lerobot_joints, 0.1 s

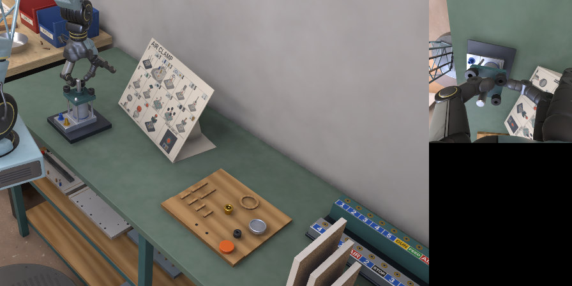R joints -35 20 5 125 -1 34 23, 452 349 164, 0 0 -100, 95 31 0, 22, tips 0 -23 158, 30 124 158, 0 22 161, -30 125 157. Torso joints 567. Camera -98 -1224 1187, 48 63 -61, 84 -54 10
{"j1.pos": -35.1, "j2.pos": 20.2, "j3.pos": 4.9, "j4.pos": 125.5, "j5.pos": -1.3, "j6.pos": 33.9, "j7.pos": 22.7, "grip.pos": 14, "thumb_x.pos": 0.0, "thumb_y.pos": -23.2, "thumb_z.pos": 157.8, "index_x.pos": 30.3, "index_y.pos": 123.7, "index_z.pos": 158.0, "middle_x.pos": 0.0, "middle_y.pos": 21.8, "middle_z.pos": 160.6, "ring_x.pos": -30.3, "ring_y.pos": 124.7, "ring_z.pos": 156.9, "t1.pos": 567.3}

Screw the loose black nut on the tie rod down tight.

{"j1.pos": -35.3, "j2.pos": 20.2, "j3.pos": 4.7, "j4.pos": 125.5, "j5.pos": -1.4, "j6.pos": 33.9, "j7.pos": 23.2, "grip.pos": 13, "thumb_x.pos": 0.0, "thumb_y.pos": -20.2, "thumb_z.pos": 157.8, "index_x.pos": 30.3, "index_y.pos": 126.0, "index_z.pos": 156.3, "middle_x.pos": 0.0, "middle_y.pos": 20.8, "middle_z.pos": 159.6, "ring_x.pos": -30.3, "ring_y.pos": 124.8, "ring_z.pos": 157.4, "t1.pos": 567.3}
